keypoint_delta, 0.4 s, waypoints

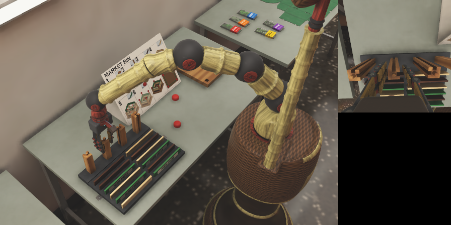R -286 1364 1034, 0 100 0, 64 0 77, 50. Base. Camera 2306, 0 75 67, 100 0 0

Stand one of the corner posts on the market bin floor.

R500500500520500525479500475 B500500500
